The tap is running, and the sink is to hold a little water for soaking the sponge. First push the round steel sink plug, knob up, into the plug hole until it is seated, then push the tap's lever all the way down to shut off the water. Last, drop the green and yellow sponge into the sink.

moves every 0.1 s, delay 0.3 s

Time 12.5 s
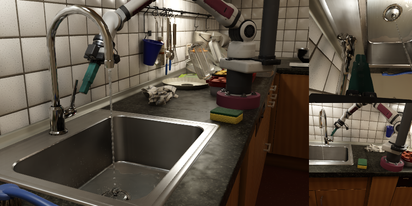C514 R442547466468582453583500444000

hold
hold
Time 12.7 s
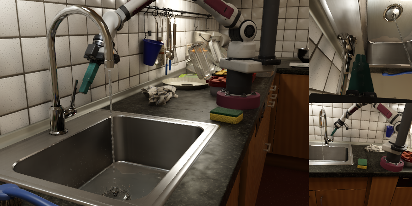C514 R442547466468582453583500444000

hold
hold
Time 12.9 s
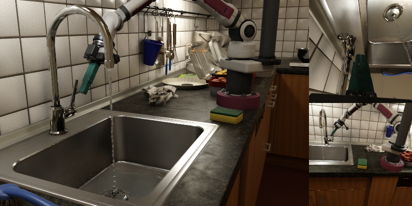C514 R442547466468582453583500444000

hold
hold
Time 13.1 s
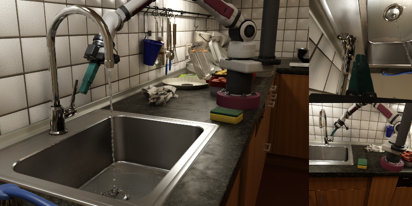C514 R442547466468582453583500444000

hold
hold
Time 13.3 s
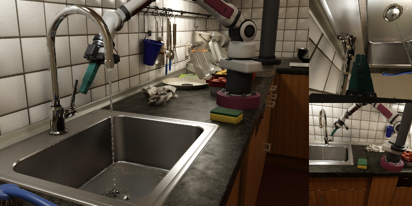C514 R442547466468582453583500444000

hold
hold
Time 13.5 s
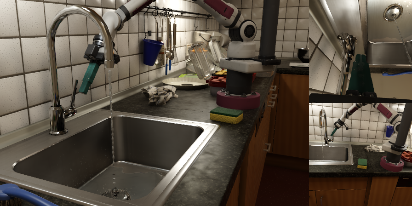C514 R442547466468582453583500444000

hold
hold
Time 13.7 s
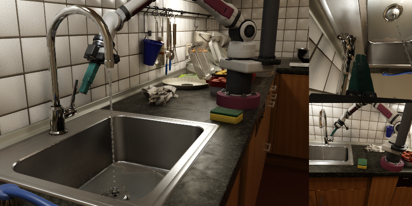C514 R442547466468582453583500444000

hold
hold
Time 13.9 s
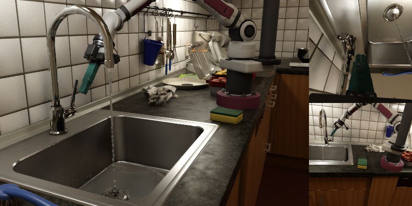C514 R442547466468582453583500444000

hold
hold
